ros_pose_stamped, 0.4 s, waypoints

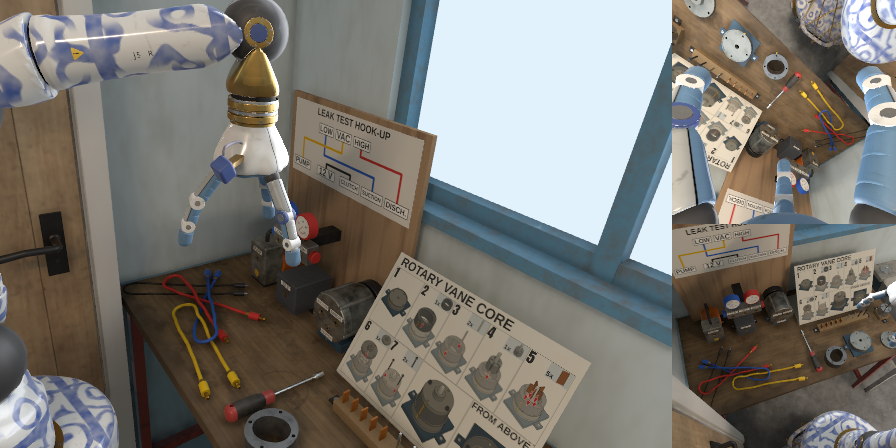R 345 -194 1252, 0 0 -100, 0 100 0, 142, tips 0 -82 147, 71 41 147, -71 41 147. Base. Camera -35 -638 1536, 72 56 -41, 65 -75 10
pose: {position: {x: 0.3450, y: -0.1943, z: 1.2518}, orientation: {x: 0.000, y: 1.000, z: 0.000, w: 0.000}}
gripper: {position: 0.1421}
thumb: {thumb_x: 0.0000, thumb_y: -0.0818, thumb_z: 0.1467}
index: {index_x: 0.0707, index_y: 0.0408, index_z: 0.1467}
middle: {middle_x: -0.0707, middle_y: 0.0408, middle_z: 0.1467}
base: {forward: 0.0000, left: 0.0000, turn_left: 0.000}

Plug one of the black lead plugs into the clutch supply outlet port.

pose: {position: {x: 0.3450, y: -0.1941, z: 1.1647}, orientation: {x: 0.000, y: 1.000, z: 0.000, w: 0.000}}
